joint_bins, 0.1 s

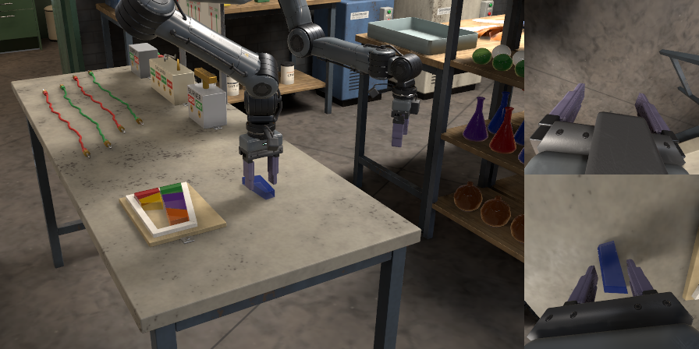R joints 4 78 -47 118 -56 -29 -26, 243 -398 30, 0 0 -100, -65 -76 1, 52. L joints 18 -7 -21 72 1 -91 21, 506 59 11, 0 0 -100, 0 -100 0, 94. Torso joints 569. Base. Camera 727 -1632 674, -33 84 -43, 93 36 -1

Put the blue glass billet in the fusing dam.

128 128 128 128 128 128 128 44 128 128 128 128 128 128 128 255 128 128 128 128
